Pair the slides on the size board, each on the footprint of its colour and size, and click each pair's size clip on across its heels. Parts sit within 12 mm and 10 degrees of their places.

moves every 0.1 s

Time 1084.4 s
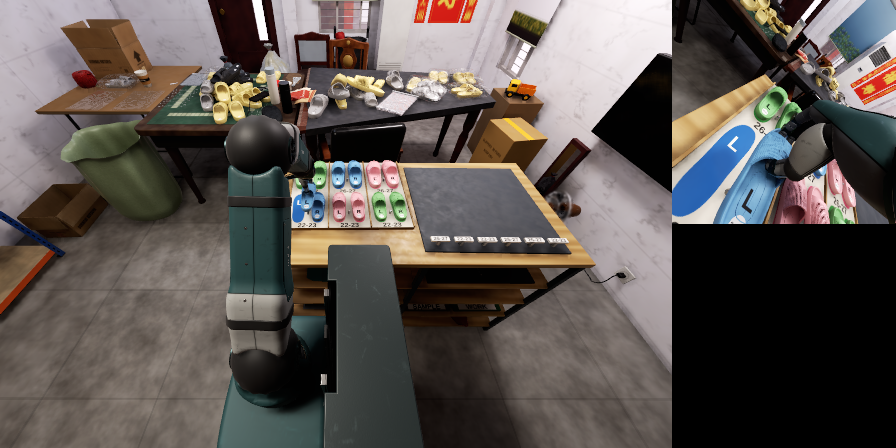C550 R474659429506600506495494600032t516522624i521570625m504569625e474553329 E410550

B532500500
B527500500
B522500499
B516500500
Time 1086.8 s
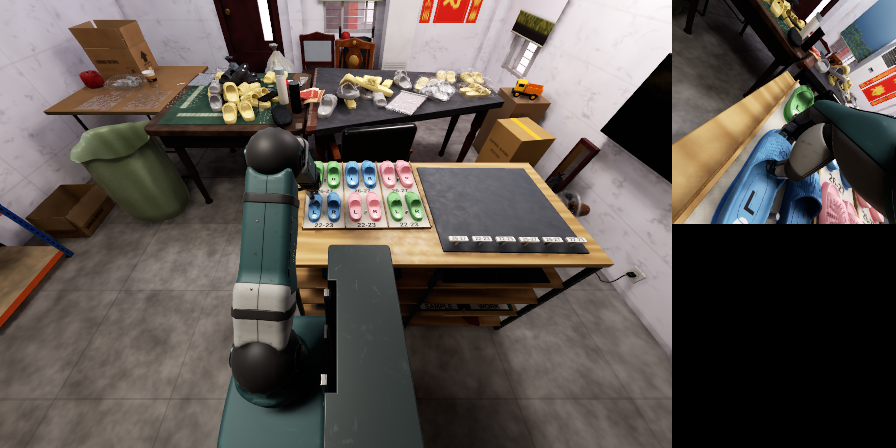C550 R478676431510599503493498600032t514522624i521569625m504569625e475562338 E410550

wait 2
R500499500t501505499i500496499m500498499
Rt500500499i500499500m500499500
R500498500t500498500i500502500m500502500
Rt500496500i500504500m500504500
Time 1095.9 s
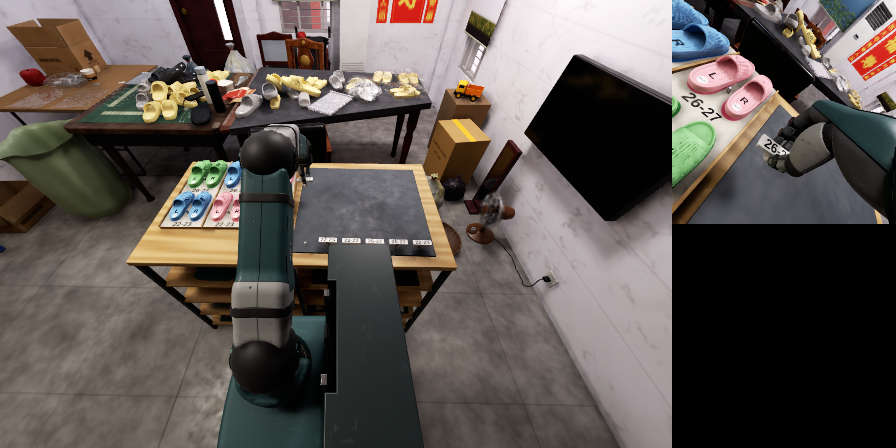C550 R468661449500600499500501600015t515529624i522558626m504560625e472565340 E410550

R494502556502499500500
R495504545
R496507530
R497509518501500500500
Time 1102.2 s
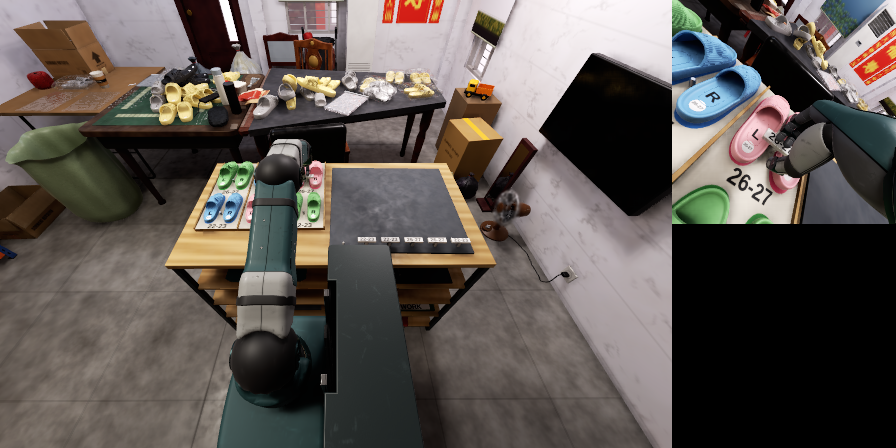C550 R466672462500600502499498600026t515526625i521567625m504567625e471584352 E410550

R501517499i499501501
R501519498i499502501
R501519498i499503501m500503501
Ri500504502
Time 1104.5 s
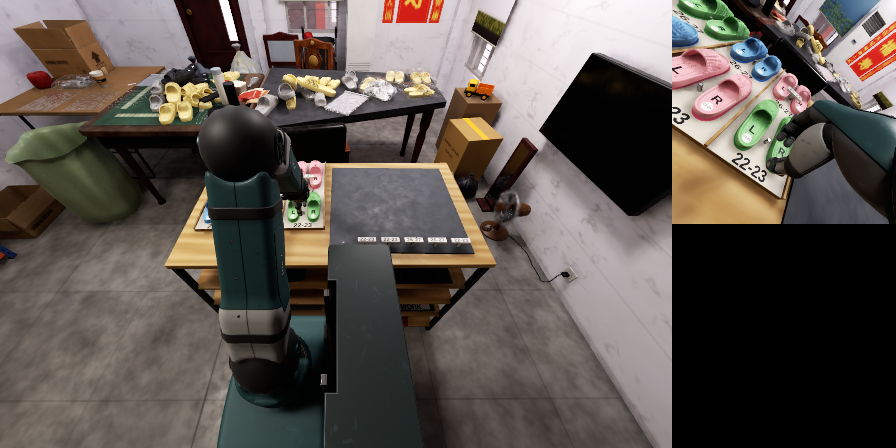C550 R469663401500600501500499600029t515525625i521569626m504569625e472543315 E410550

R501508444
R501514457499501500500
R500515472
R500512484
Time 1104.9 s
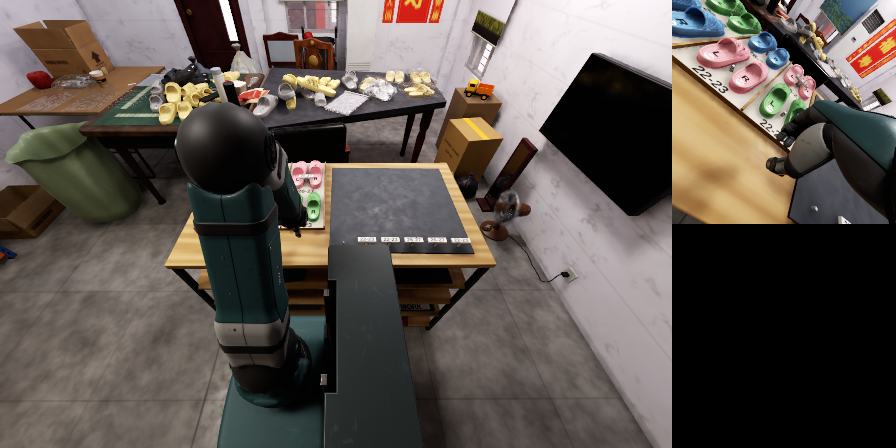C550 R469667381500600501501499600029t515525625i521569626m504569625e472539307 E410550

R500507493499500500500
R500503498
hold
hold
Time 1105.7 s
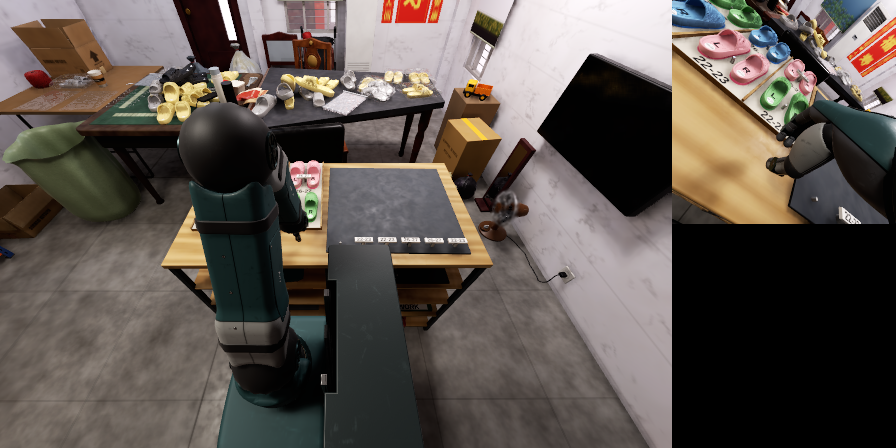C550 R470669380500600500501500600029t515525625i521569626m504569625e471539308 E410550

B456500502
B446500502
B440500502
B437500502
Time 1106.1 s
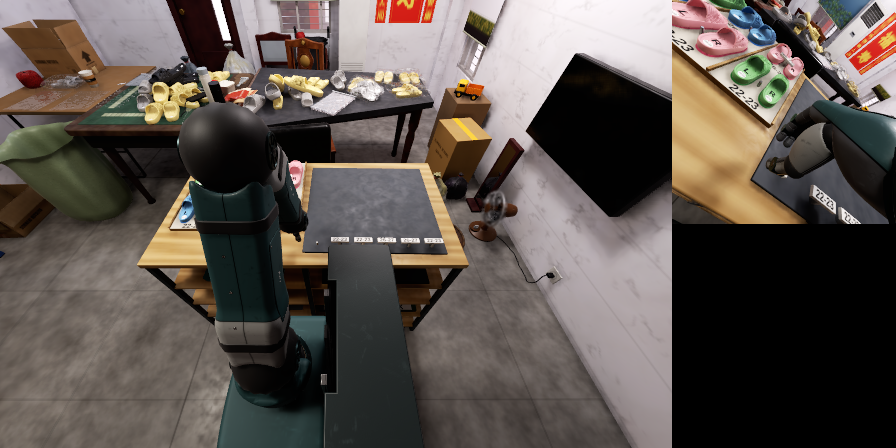C550 R469669380500600500501500600029t515525625i521569626m504569625e469539308 E410550

B437500502
B440500502
B446500502
B455500502
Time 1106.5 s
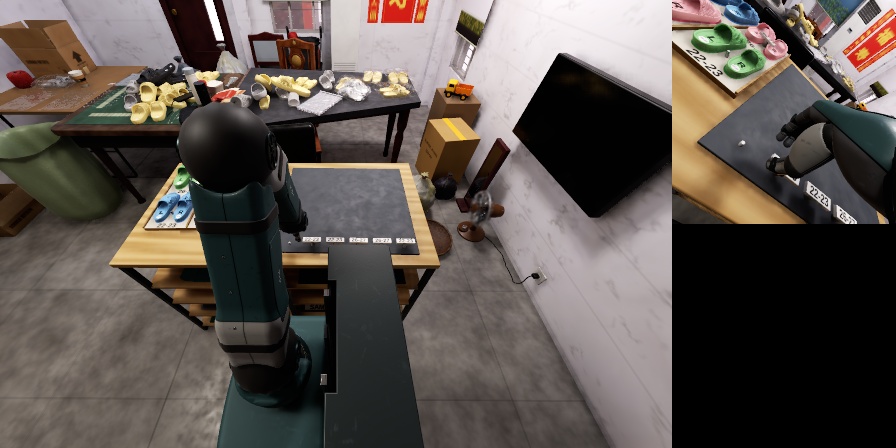C550 R469669380500600500501500600029t515525625i521569626m504569625e469539308 E410550

B466500502
B479500501
B492500500
hold
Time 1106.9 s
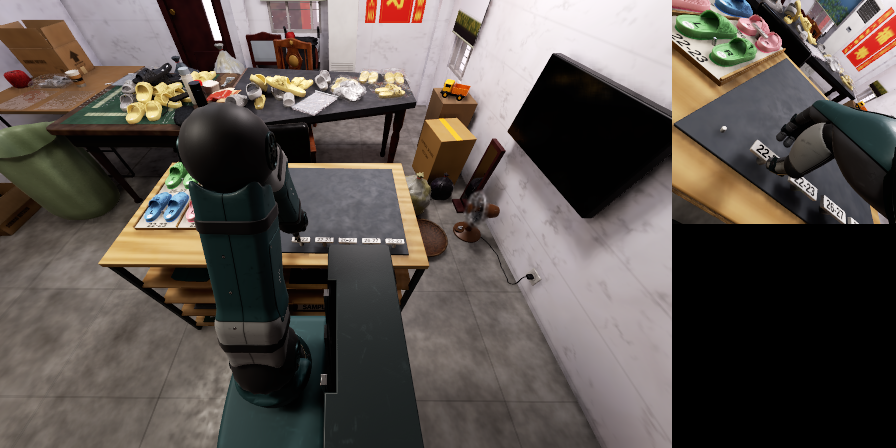C550 R469669380500600500501500600029t515525625i521569626m504569625e472539308 E410550

hold
hold
hold
hold
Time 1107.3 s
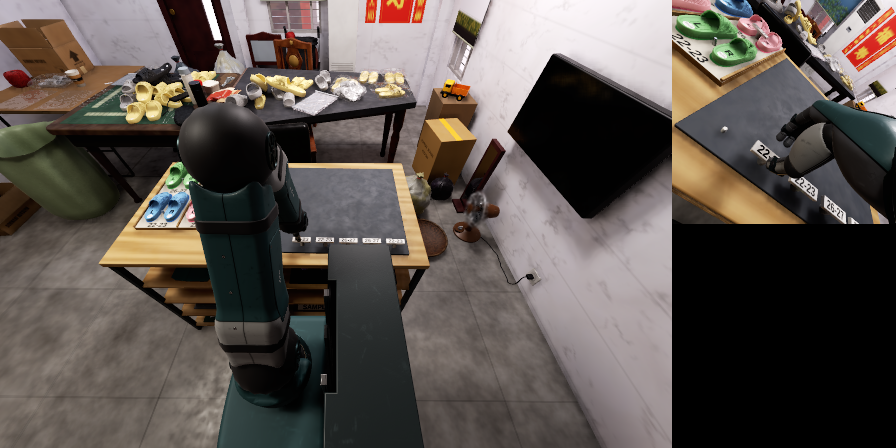C550 R469669380500600500501500600029t515525625i521569626m504569625e472539308 E410550

hold
R501503500
R502506500
R502511500
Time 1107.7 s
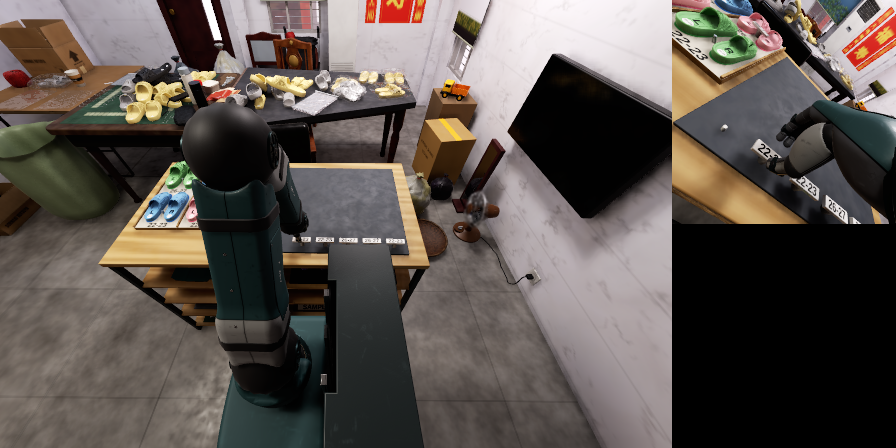C550 R469671380500600500501500600029t515525625i521569626m504569625e472540309 E410550

R502514500500501500500
R501513500
R501510500
hold
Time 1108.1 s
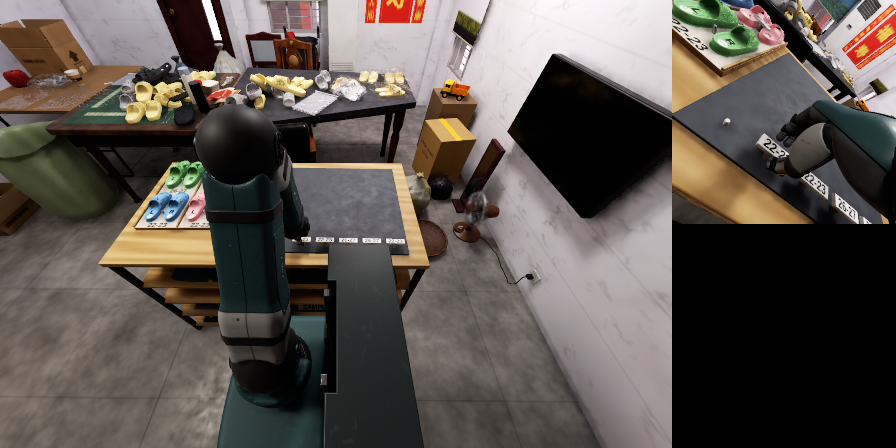C550 R470676380500600500502500600029t515525625i521569626m504569625e472543315 E410550

hold
hold
R500501500t500506500i500494500m500495500
hold
Rt500506500i500493500m500495500
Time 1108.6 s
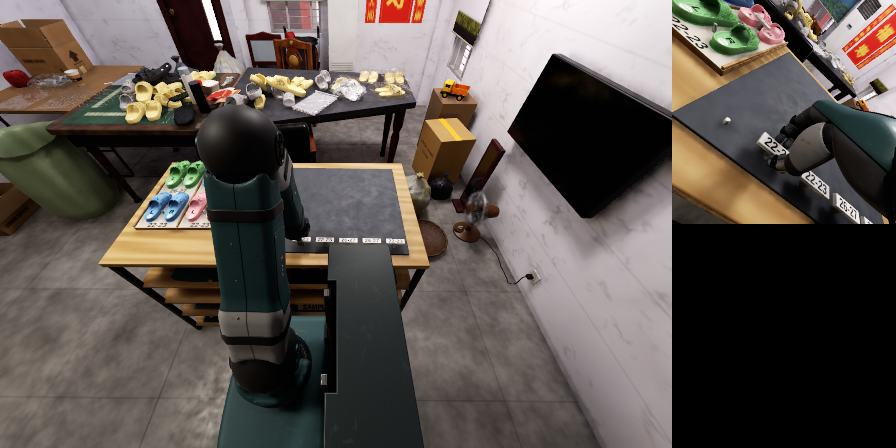C550 R470676380500600500502500600020t515529625i521564626m504565625e472543315 E410550

Rt500505500i500493500m500495500
Rt500500499i500493499m500495500
R500499500i500498499m500495500
R500493500t500508498i500495498m500500499
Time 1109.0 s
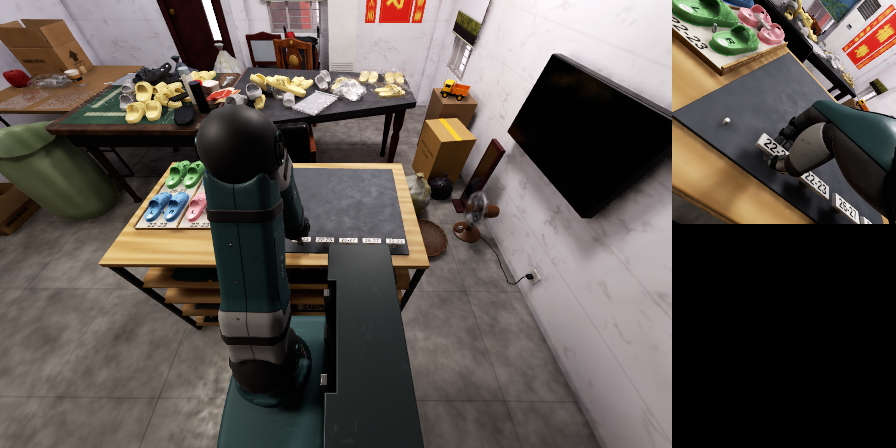C550 R470676380500600500502500600018t515528625i521560626m504560626e472543315 E410550

R499485502t501517496i500493498m500499499
R498478511500499500500t502523494i500488496m500497498
R498475525i499486495m500494497
R496480541500499500500
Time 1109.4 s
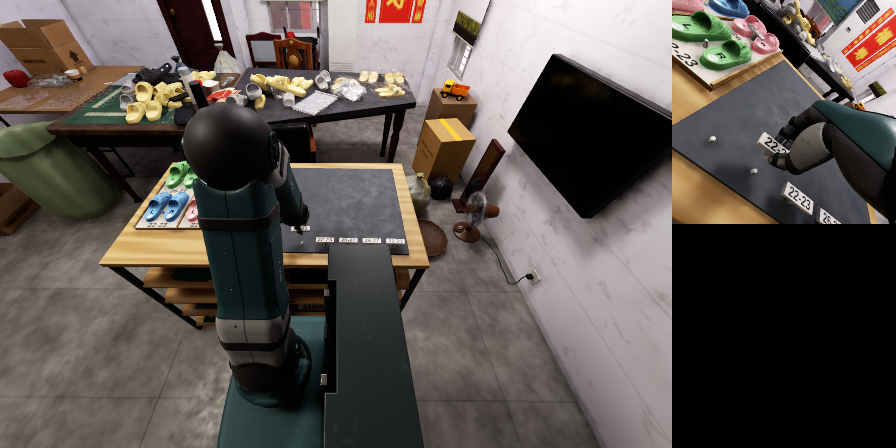C550 R469667387500600500501500600015t515532625i521561626m504562625e472540310 E410550

R494487552500499500500
R493494557500498500500
R492498555
R493500544
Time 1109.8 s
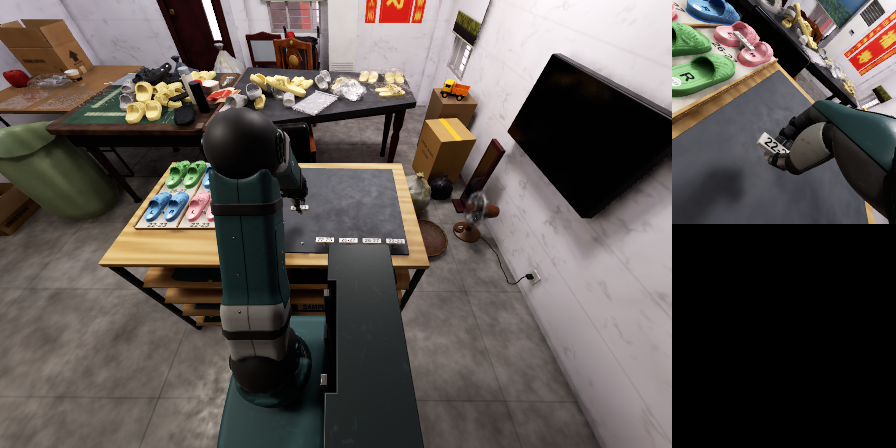C550 R466664410500600499499501600015t515532625i521561626m504562625e471546320 E410550

R495500531501499500500
R498499516
hold
hold
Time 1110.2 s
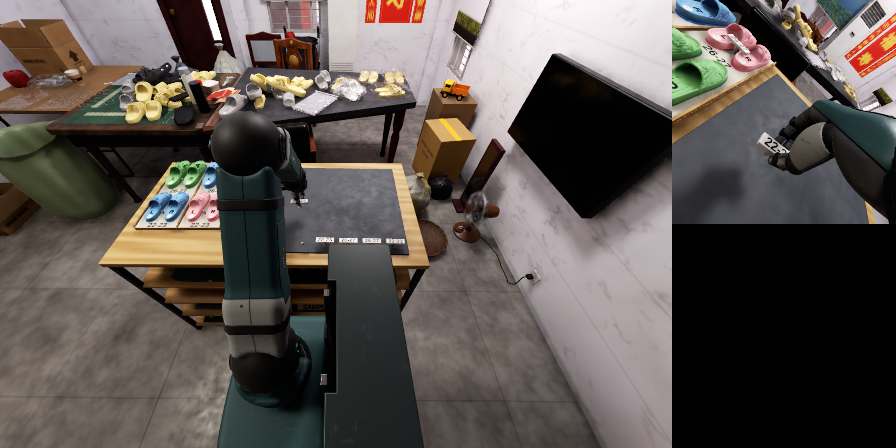C550 R465664416500600500498500600015t515532625i521561626m504562625e471549325 E410550

hold
hold
hold
R499500499
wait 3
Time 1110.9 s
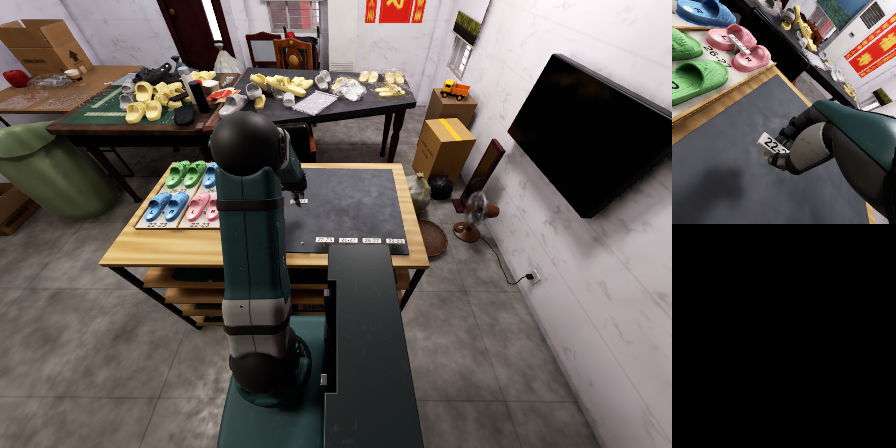C550 R465664416500600500498500600015t515532625i521561626m504562625e471549325 E410550

B503500500
B513500500
B526500499
B539500499
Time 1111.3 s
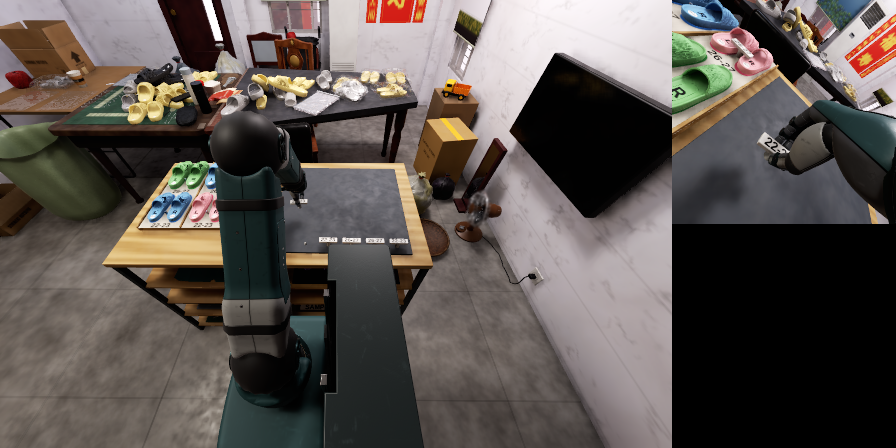C550 R465664416500600500498500600015t515532625i521561626m504562625e470549325 E410550

B550500498
B558500498
B562500497
B562500497
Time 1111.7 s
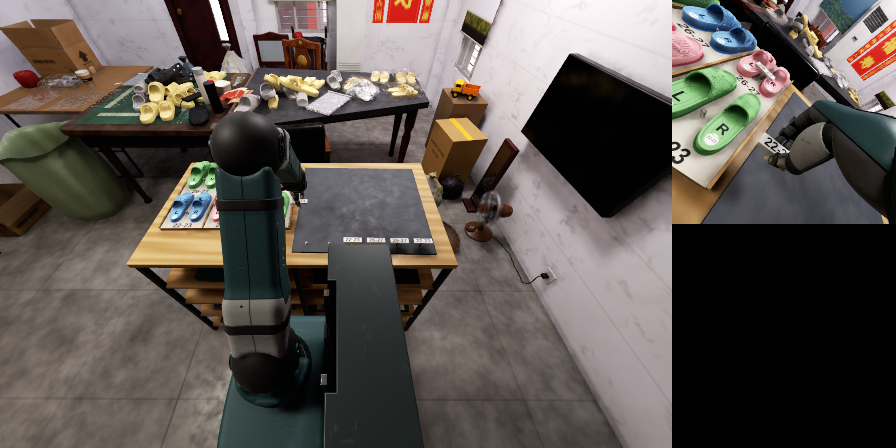C550 R465664416500600500498500600015t515532625i521561626m504562625e471549325 E410550

B560500497
B555500498
B547500498
B536500498
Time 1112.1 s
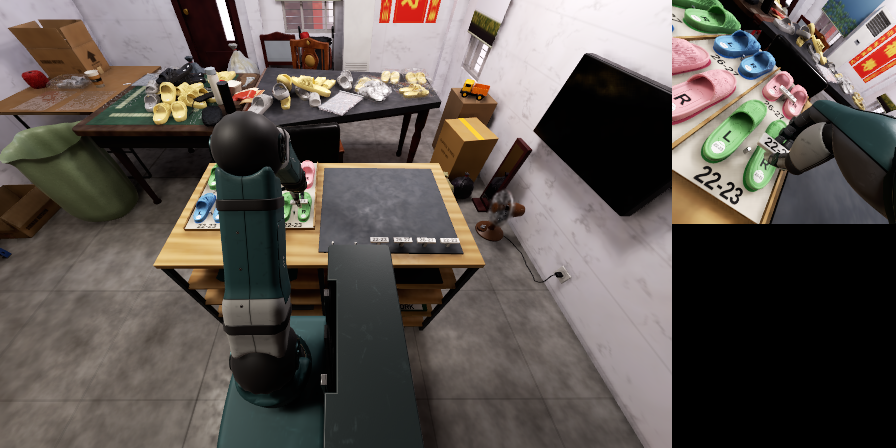C550 R466664416500600500498500600015t515532625i521561626m504562625e471549325 E410550

B523500499
R501500500 B510500500
hold
R501500500
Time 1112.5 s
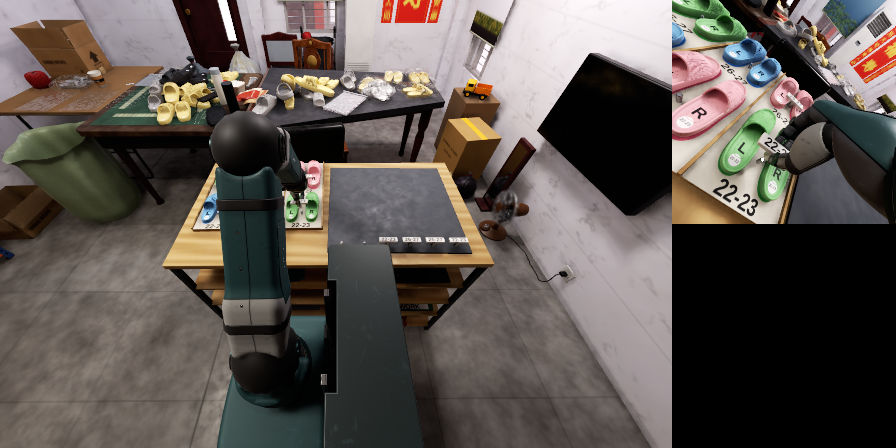C550 R465664416500600500498500600015t515532625i521561626m504562625e471549325 E410550

hold
hold
hold
hold
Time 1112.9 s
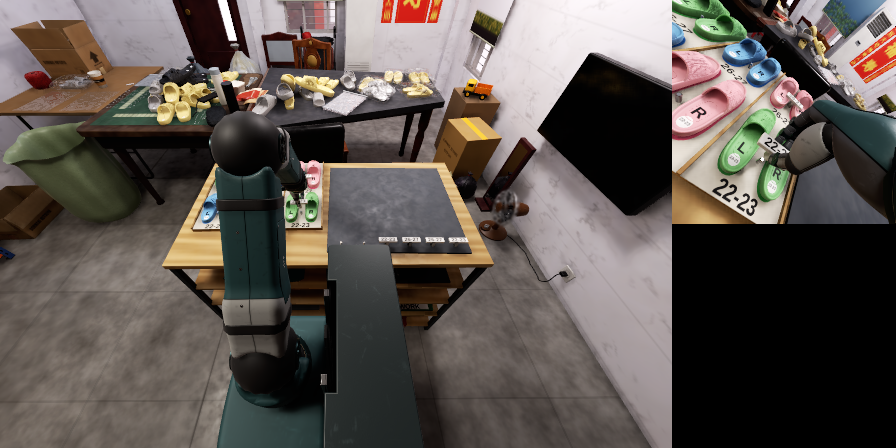C550 R465664416500600500498500600015t515532625i521561626m504562625e471549325 E410550

R501502500501501501500
R502504500501502501500
R502507500501502501500
R501509500501501501500
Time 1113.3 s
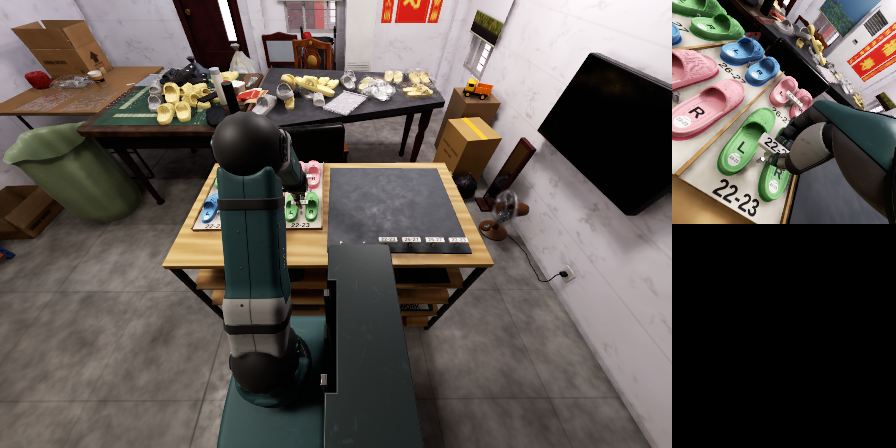C550 R466666416499600501500499600015t515532625i521561626m504562625e471550326 E410550

R501508499501501501500
R501506500
R500503500
hold
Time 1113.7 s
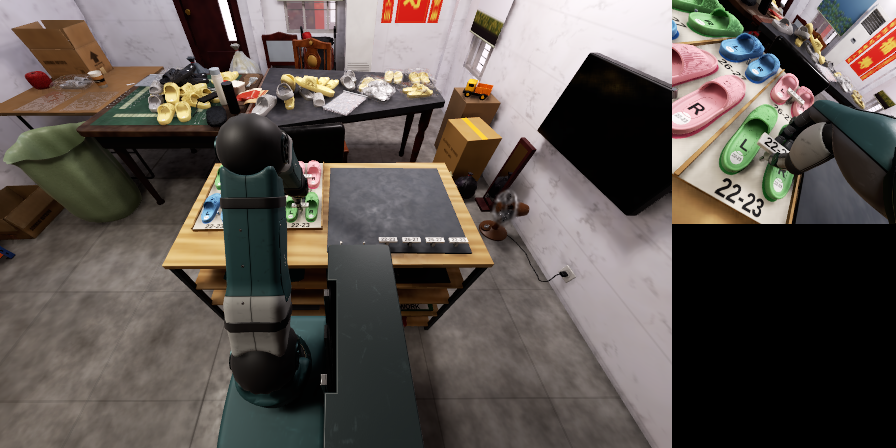C550 R466669416498600502501498600015t515532625i521561626m504562625e471551327 E410550

hold
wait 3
R501500500
hold
hold
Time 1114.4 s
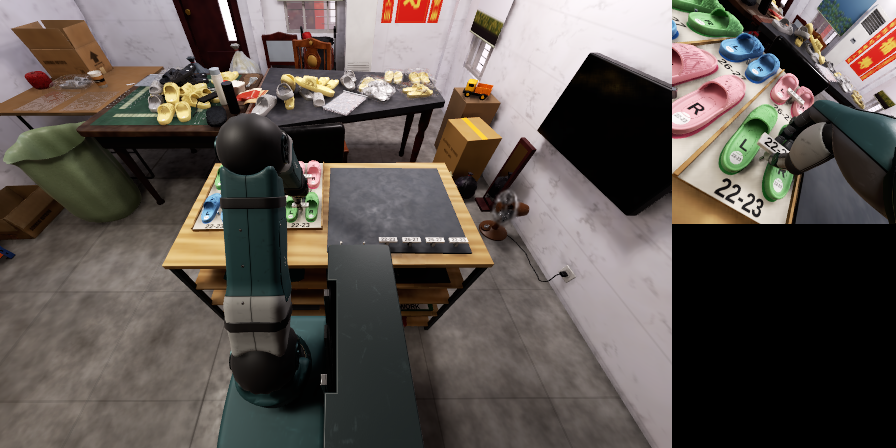C550 R466669416498600502501498600015t515532625i521561626m504562625e471551327 E410550

hold
R500500500500500500500
R501501500
R501502500
R501503500
R500504500
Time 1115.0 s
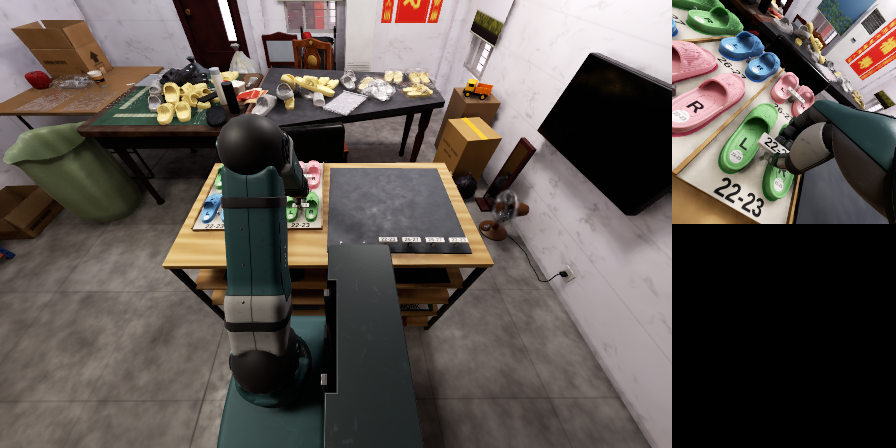C550 R466670416498600502501498600015t515532625i521561626m504562625e471552328 E410550

R500505500
R500506500
R500500500
hold
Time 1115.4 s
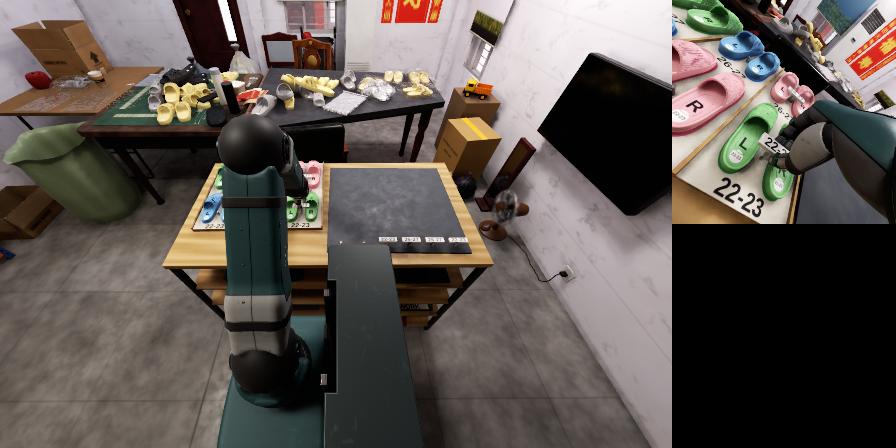C550 R466670416498600502501498600015t515531625i521561626m504562625e471552328 E410550

hold
hold
hold
hold
Rt504520493m501495498
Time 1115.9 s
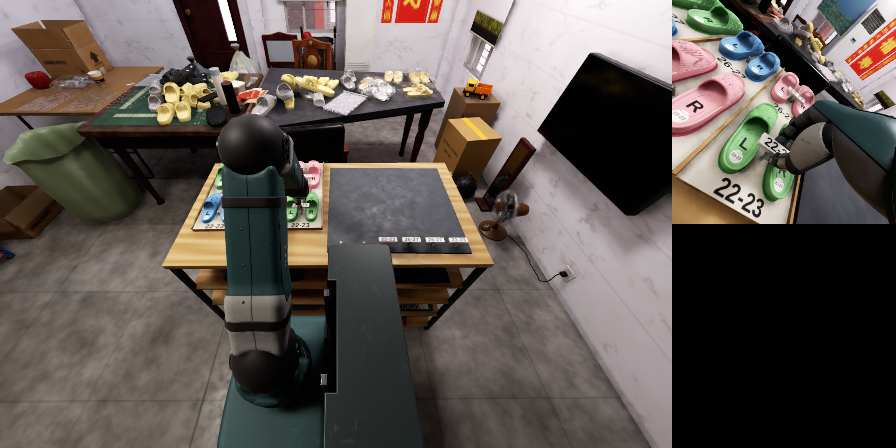C550 R466670416498600502501498600015t515531625i521561626m504562625e471552328 E410550

R500500500
R500499500
R500498500
R500497500
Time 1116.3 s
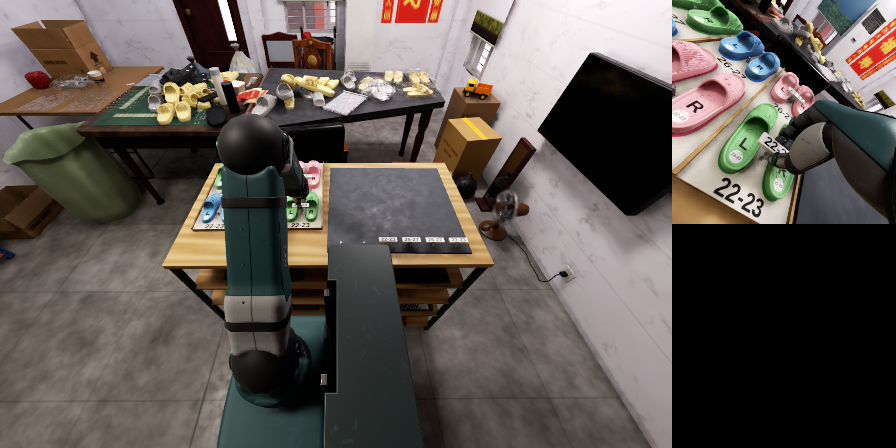C550 R466670416498600502501498600015t516532625i521561626m505562625e471552328 E410550

hold
hold
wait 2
R499501499
R499502499499499500500
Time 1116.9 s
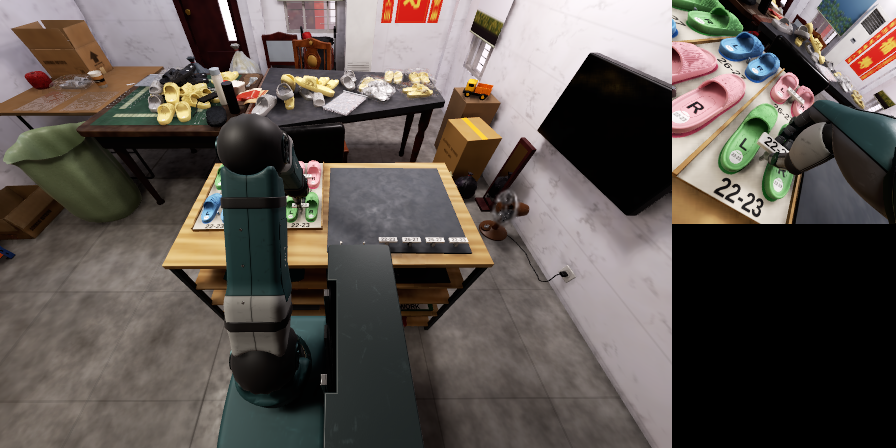C550 R466669416498600502501498600015t516532625i521561626m505562625e471551327 E410550

R500503499
R500504500
R500505500500500500500
R500505500
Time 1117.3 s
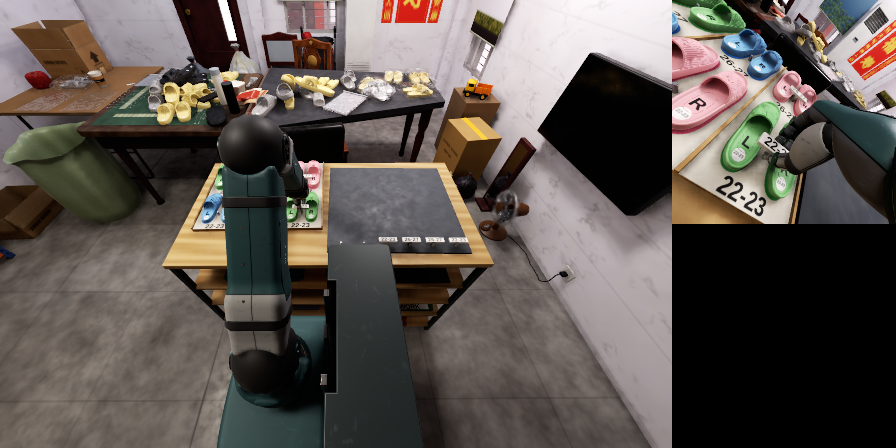C550 R466671416499600501501499600015t516532625i521561626m505562625e471552328 E410550

R500505500
R500506500t501520494
R500506500
R500504500
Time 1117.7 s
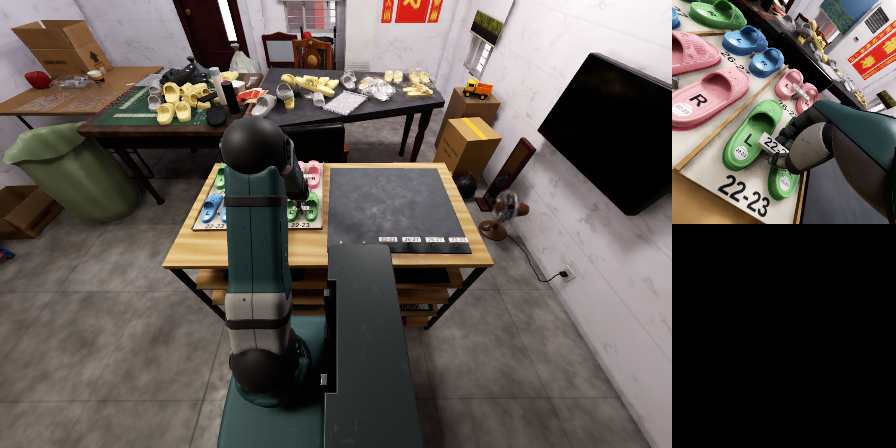C550 R466674416499600501501499600015t515531625i521561626m505562625e471553330 E410550

hold
hold
Rt502515495i500489496m500496499
R500498500t501505499i500496499m500499500
R500496499t500499500i500501500m500501500
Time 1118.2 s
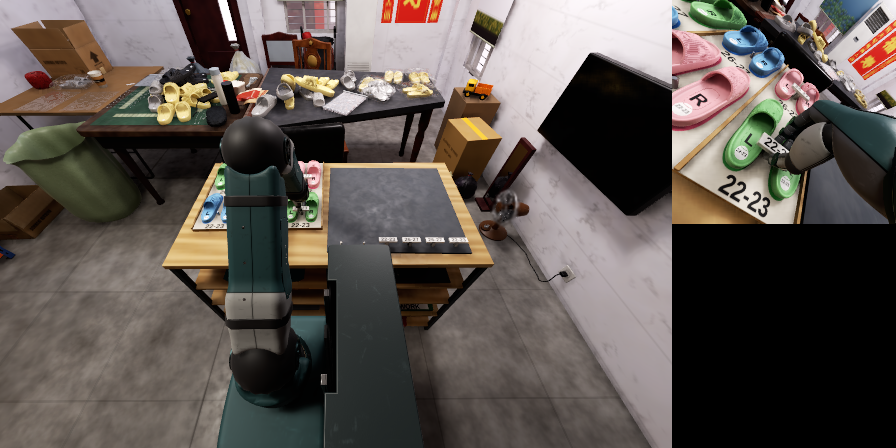C550 R466674416499600501501499600016t515531625i521561626m505562625e471554330 E410550

R500494498t500497500i499503500m500503500
R500493495t500495500i499505500m500505500
R499493492499499499500t500494499i500507499m500507500
R498495489499498499500t500497499i500505499m500503500
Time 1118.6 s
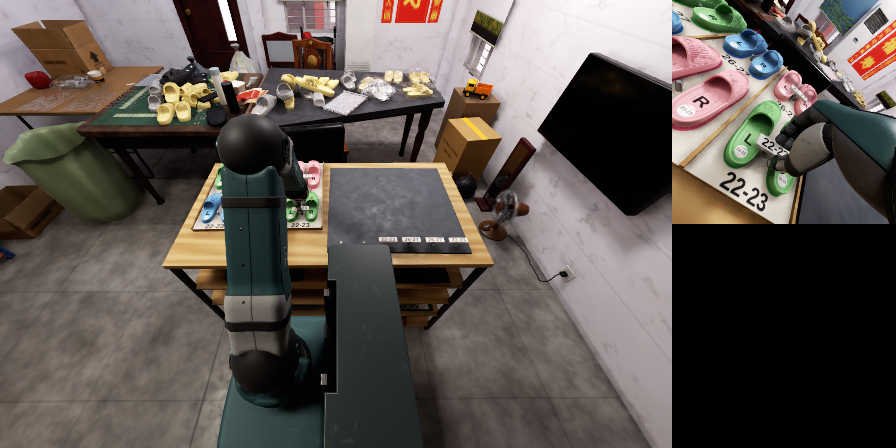C550 R466671414499600501500499600025t515526625i520566626m505567625e471551327 E410550

R497497488499498499500i501502500
R498500492t500501500
R499502496
R500503499
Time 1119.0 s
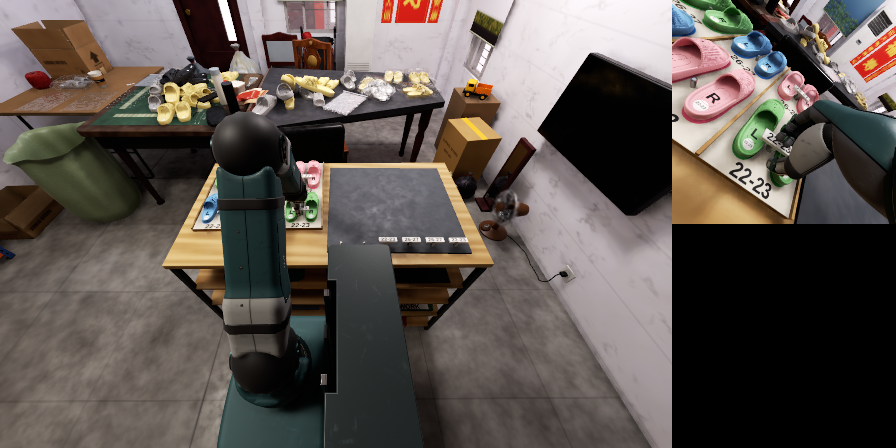C550 R465671410500600500498500600028t515525624i521568626m505568625e471550326 E410550

R500504500
R500506500
R500509500
R500512499
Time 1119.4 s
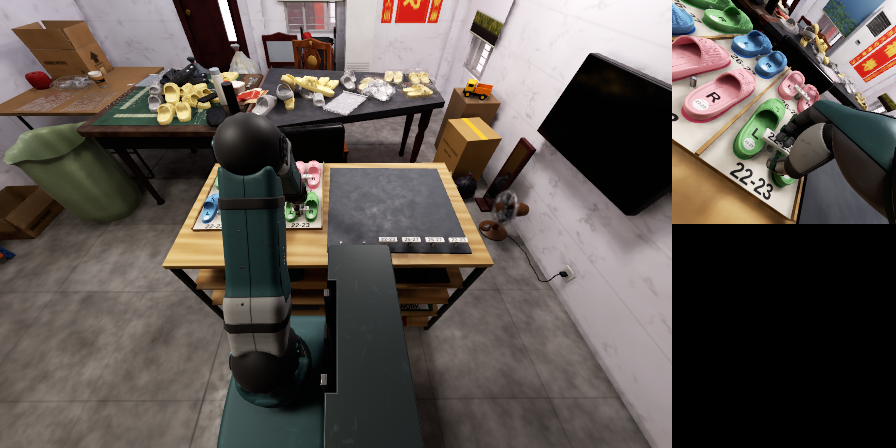C550 R465672411500600501498499600026t515526624i521566625m505567625e471551327 E410550

R500515498
R501515498m499501501
Ri500504501m499502502
Rm499503502
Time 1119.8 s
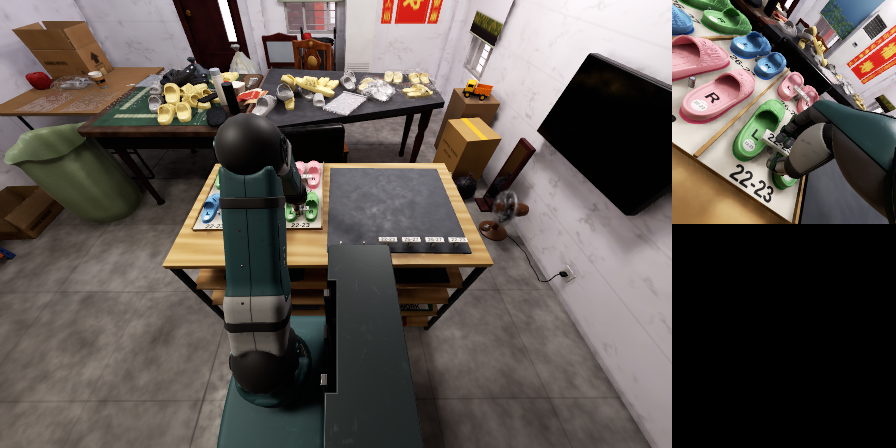C550 R465672412500600503498497600024t515526624i521565624m504566624e470551328 E410550

Ri500505502
Ri500506502m500504503
Ri500507502m500505503
R501513497t500499500i500508502m500506503
R501507497i500509503m500507503
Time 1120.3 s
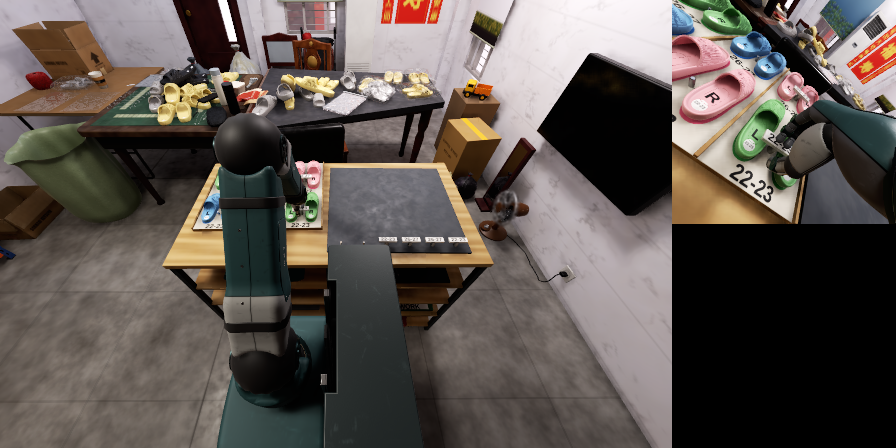C550 R465672412500600503498497600025t515526624i521565624m504566624e470551328 E410550

R501499496i500509503m500507503
R502488488i500509502m500506502
R504478478498501500500
R507477463i500497499m500498499
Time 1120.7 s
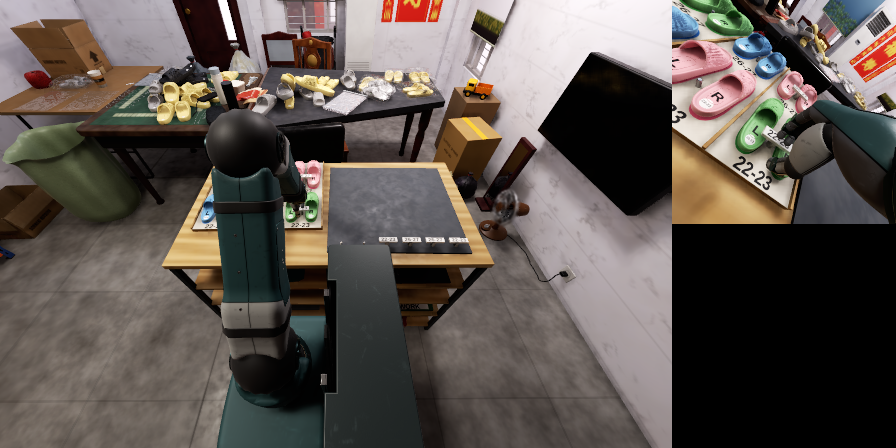C550 R466667405500600500499500600034t515525624i521575627m504573627e471546320 E410550

R509486452499502500500i500494499m500496499
R508501449m500496499
R506513452500501500500i500497499m500498499
R505515464500501500500
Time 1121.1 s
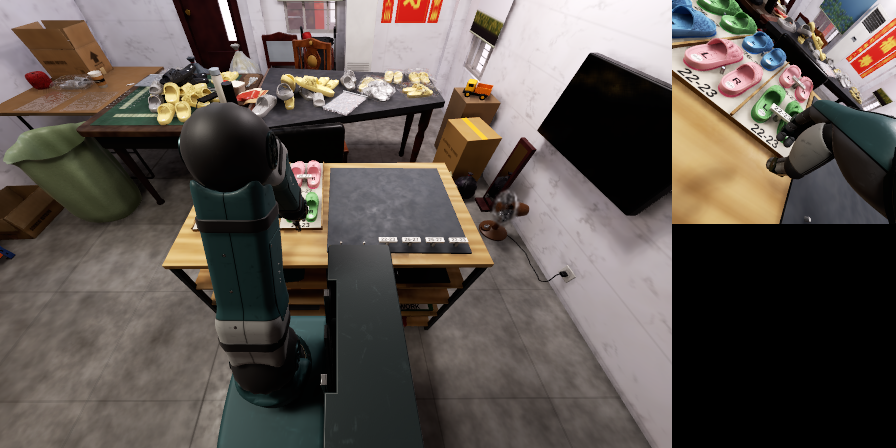C550 R469666385500600501501499600029t515525624i521569626m504569626e472539309 E410550

R503511479499501500500
R502506491
hold
R500501500
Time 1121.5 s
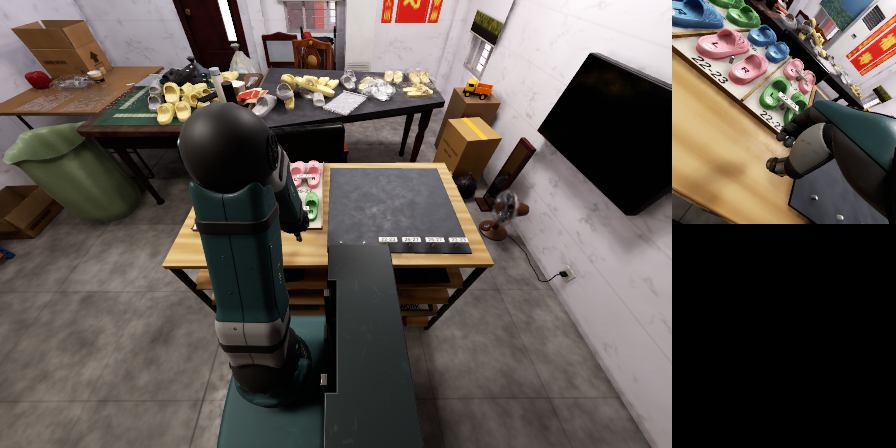C550 R470669379500600500502500600029t515525624i521568625m504569625e472539308 E410550

hold
hold
hold
B497500500
B490500500
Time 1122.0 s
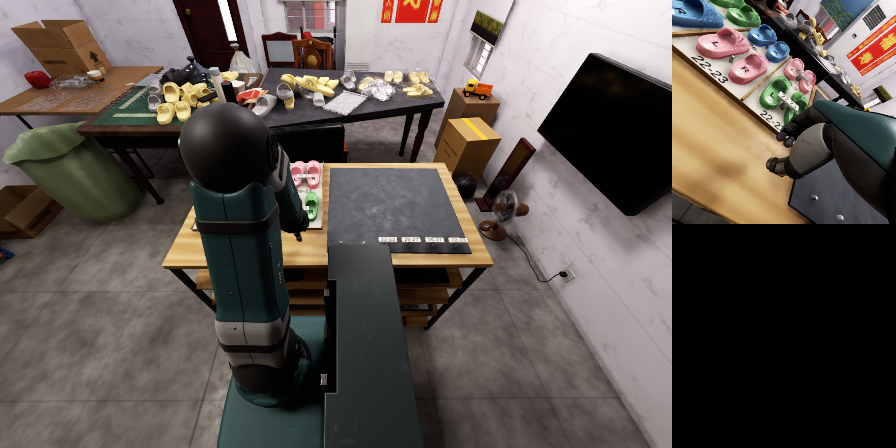C550 R470669380500600500502500600029t515525624i521568625m504569625e472539308 E410550

B478500500
B467500501
B456500501
B448500501
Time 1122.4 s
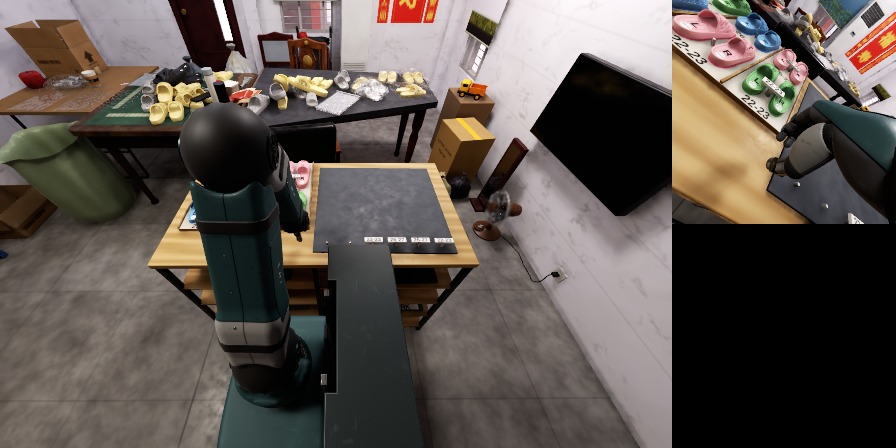C550 R470669380500600500502500600029t515525624i521568625m504569625e470539308 E410550

B441500501
B437500501
B434500501
B433500501
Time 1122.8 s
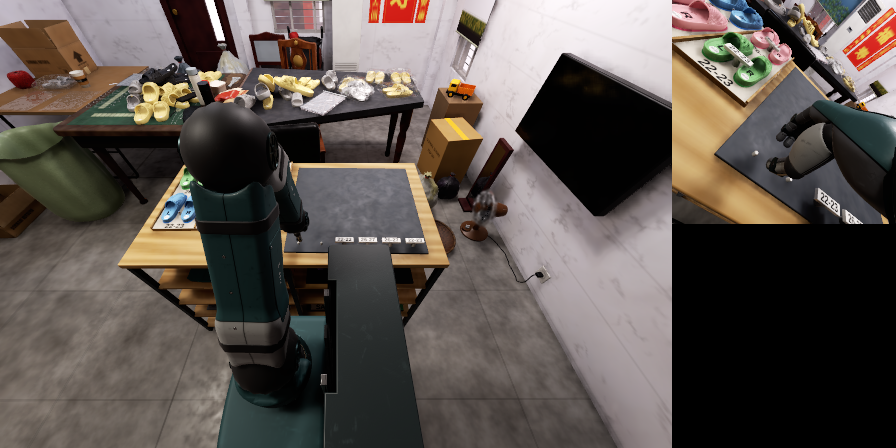C550 R470669380500600500502500600029t515525624i521568625m504569625e469539308 E410550

B435500501
B439500501
B445500501
B452500501
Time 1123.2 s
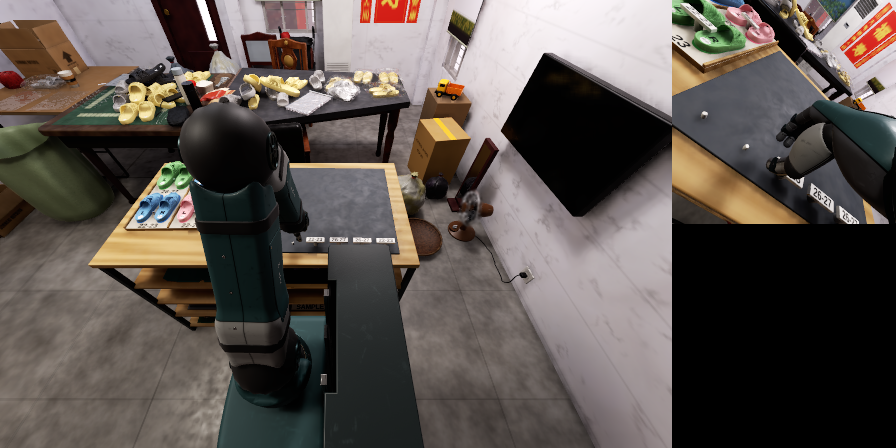C550 R470669380500600500502500600029t515525624i521568625m504569625e469539308 E410550

B461500501
B472500500
B484500500
hold
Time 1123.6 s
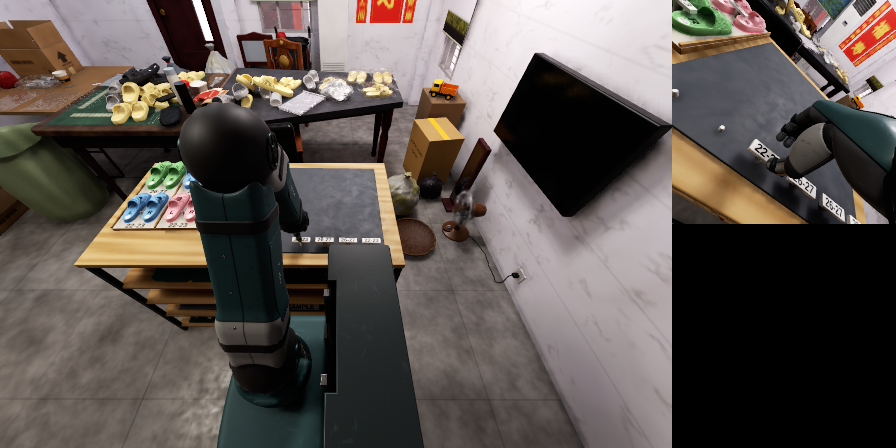C550 R470669380500600500502500600029t515525624i521568625m504569625e472539308 E410550

hold
R500503500 B500500500
R501507500
R502511500
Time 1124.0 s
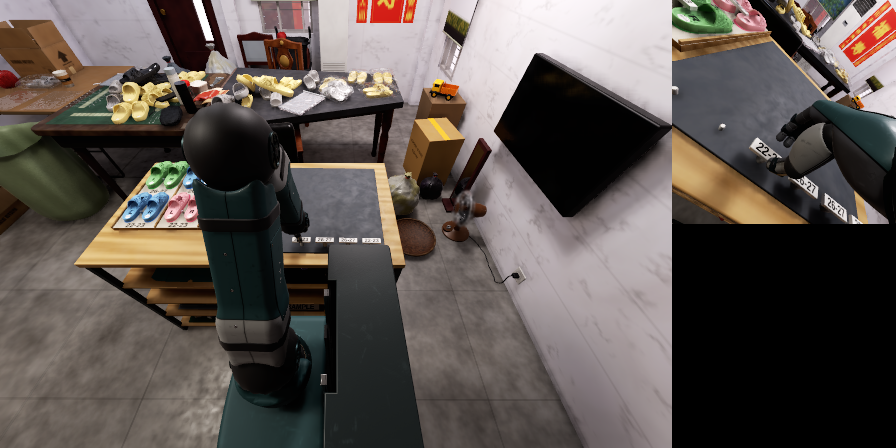C550 R470671380500600500502500600029t515525624i521568625m504569625e472540310 E410550

R501514499
R500513500
R500510500
R500505500
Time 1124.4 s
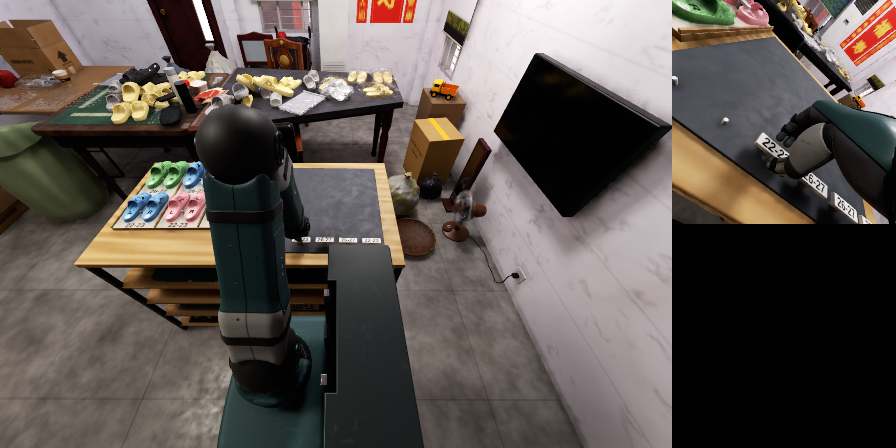C550 R470676379500600500502500600029t515525624i521568625m504569625e472543315 E410550

hold
hold
R498500500501499500500
R496500500
hold
